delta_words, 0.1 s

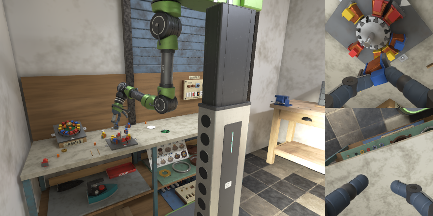R 534 221 1419, -1 100 0, -96 -1 -27, 66, tips 0 -21 146, 12 104 128, -12 21 147. L -304 369 1105, -14 97 18, -35 12 -93, 56, tips 0 15 145, 12 -104 128, -12 -12 144. Base. Camera 519, 0 23 97, 100 1 0

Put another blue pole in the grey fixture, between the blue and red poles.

R right 0 close 1t500500500i500500500m500500500 L right 15 down 40 near 34 tipnear 8 cw 8 tipright 7 close 15t500490496i500501501m500512495 B500500500
